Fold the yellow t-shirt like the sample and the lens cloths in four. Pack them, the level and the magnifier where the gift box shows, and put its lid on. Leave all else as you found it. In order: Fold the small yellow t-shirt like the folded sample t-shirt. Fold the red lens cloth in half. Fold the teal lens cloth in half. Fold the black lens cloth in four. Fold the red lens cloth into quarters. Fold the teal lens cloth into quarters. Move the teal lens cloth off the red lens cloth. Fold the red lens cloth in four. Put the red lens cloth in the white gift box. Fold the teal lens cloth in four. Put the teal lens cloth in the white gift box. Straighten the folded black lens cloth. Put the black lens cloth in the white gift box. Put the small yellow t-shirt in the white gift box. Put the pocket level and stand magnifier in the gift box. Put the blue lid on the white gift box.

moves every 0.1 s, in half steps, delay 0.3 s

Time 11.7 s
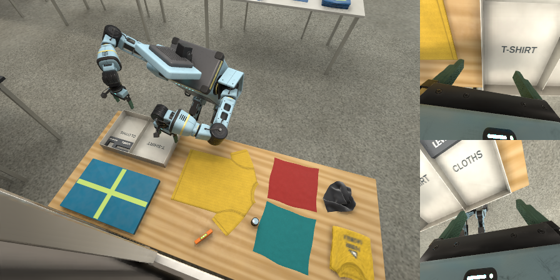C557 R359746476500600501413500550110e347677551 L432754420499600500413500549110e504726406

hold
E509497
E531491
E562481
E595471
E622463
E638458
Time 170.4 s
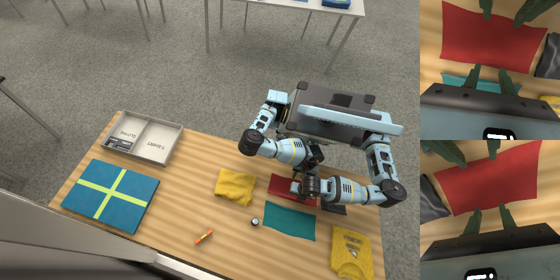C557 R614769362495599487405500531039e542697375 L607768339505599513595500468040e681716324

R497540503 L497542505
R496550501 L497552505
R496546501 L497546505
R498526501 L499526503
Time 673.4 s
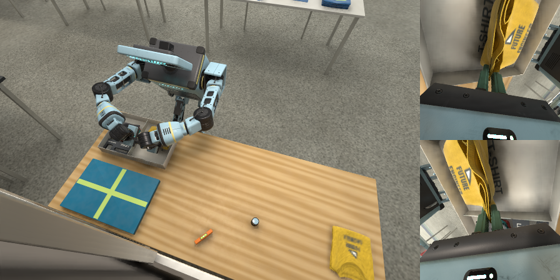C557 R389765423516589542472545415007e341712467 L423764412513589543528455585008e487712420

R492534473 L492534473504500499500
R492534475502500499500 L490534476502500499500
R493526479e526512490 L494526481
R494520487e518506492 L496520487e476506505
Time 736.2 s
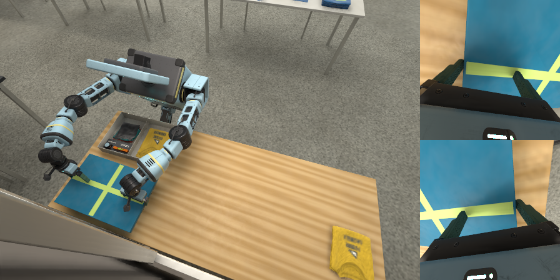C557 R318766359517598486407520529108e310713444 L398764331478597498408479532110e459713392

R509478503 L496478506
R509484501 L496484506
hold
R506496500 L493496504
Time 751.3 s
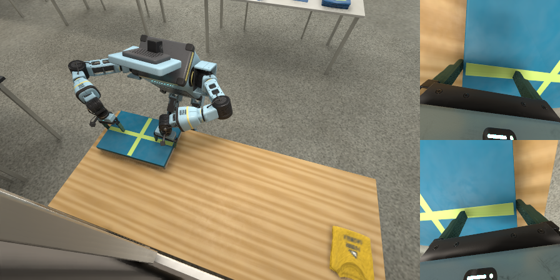C557 R344770444518598491406520527109e292709514 L426770419480598502406480528110e511702431

L493498503
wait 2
R508502499 L494500502
R508504499 L494504502
R508506499 L493506503
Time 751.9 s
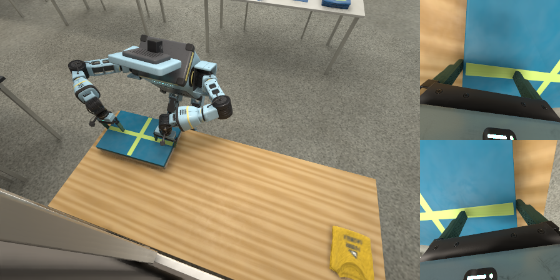C557 R344769444519598491406520527109e292709514 L426769419480598503406480528110e511702431

R506506500 L493504503
R503504501 L496502501
R501502502 L500502500
R496502501 L504502499
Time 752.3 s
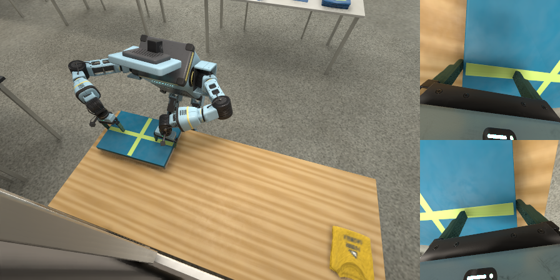C557 R344771444519598491406520527109e292709514 L426770419480598502406480528110e511703431

R493502503 L507502497501500504500e510498505
R490502502 L510504498
R493504503 L510506498
R494508502 L507508497
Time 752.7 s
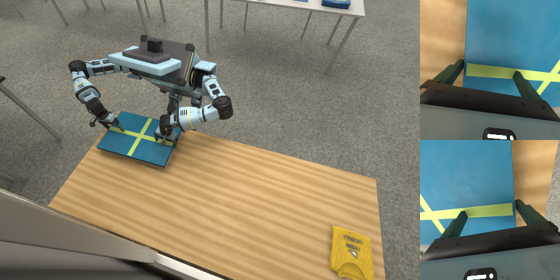C557 R344771444520598491406521527107e292710514 L426770419479598503406479528110e512703431

R498510501 L506512498
R499510498 L504514499
R499510498 L504518499
R499512498e503494497 L504520499
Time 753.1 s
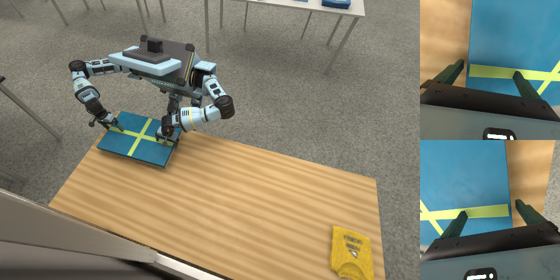C557 R342772445520597491406522527107e291711516 L427770418477597503407477528110e514703432

R499514498e501498497
Re502500495 L504520499
hold
hold
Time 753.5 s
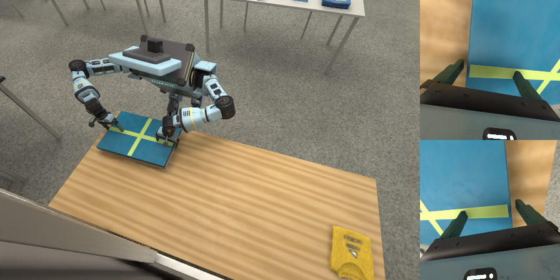C557 R342772445521597490406523526107e291711516 L427771418475597504407475528110e515704432

hold
R497494499 L507500497
R492474501 L512480498
R484448508498500505500 L522454496495500493500
R475432518 L533434498492502497500
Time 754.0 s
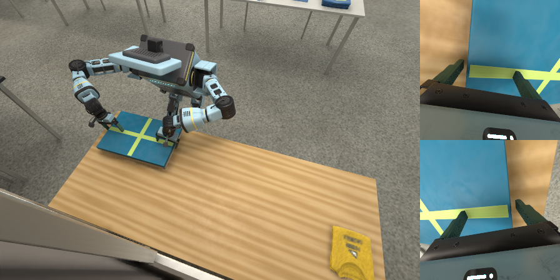C557 R342772445522597490407524526107e291711516 L427771418475597504407475528110e516704432

R467438532 L552436501
R462450540499502503500 L566448504e559482537
R461458548 L571454507e559494537
R461458549 L570456509501502497500e560516533
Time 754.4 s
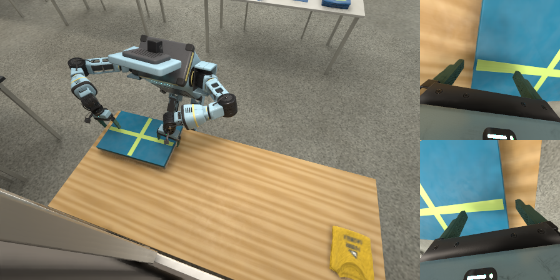C557 R339763447520597489406522526107e290708520 L432762418478597501407478529110e519701434

R468464555501502502500 L571462517e558526533
R473470564 L573470523500502496500e557528536
R478474571503502503500 L575472529499502496500e555526541
R481478572504502505500 L571476533499502496500e551524542
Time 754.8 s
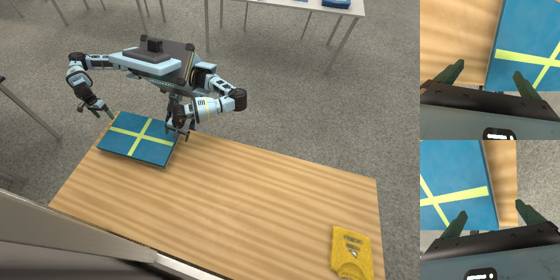C557 R329751458518598488406521527107e286707536 L449750420478598501407479530110e536702444

R486482559501502504500 L558482529e540522536
R490488540501502502500 L542488520500500496500e529518525
R493496520 L521494509
R498500505 L505498502
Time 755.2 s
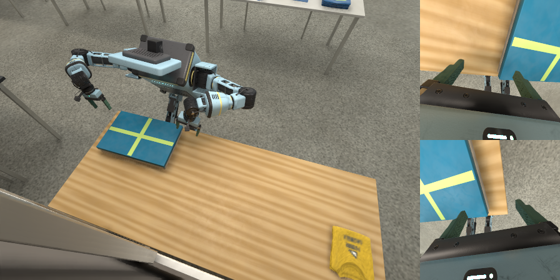C557 R325747472516598489406519529107e285709546 L463745425480598500407481531110e545706451

R500500500
hold
hold
hold
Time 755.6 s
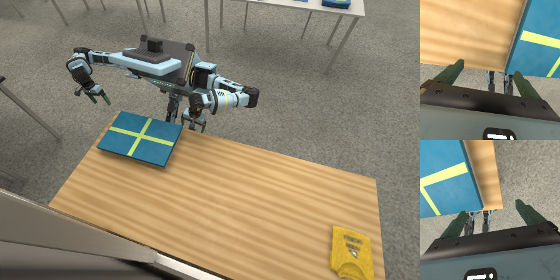C557 R324745477515598489406518530107e284711552 L469743428482598500407483531110e549708454

L500502500
hold
L500502500
hold
hold
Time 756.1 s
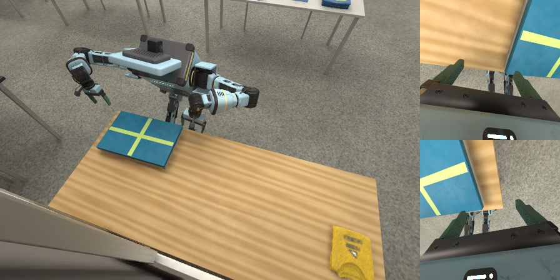C557 R324745477515598489406518530107e284710551 L469743428482598501407483531110e549708454

hold
hold
hold
hold
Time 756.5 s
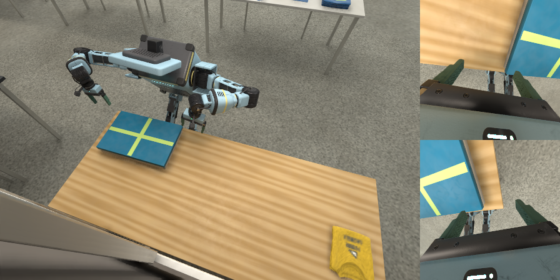C557 R324745477515598489406518530107e284710551 L469743428482598501407483531110e549708454

hold
hold
hold
hold
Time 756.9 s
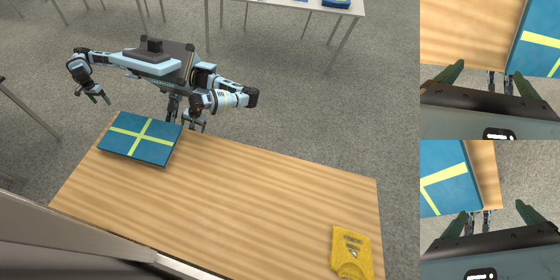C557 R324745477515598489406518530107e284710551 L469743428482598501407483531110e549708454

done
